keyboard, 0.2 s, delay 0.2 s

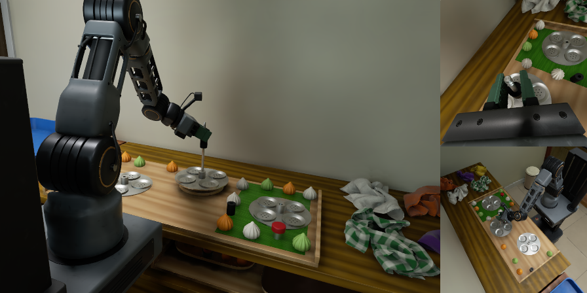R -34 263 958, 84 50 23, 26 0 -96, 24. Base. Camera 466, 2 30 95, 100 -7 0

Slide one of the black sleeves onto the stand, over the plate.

> f26 x24
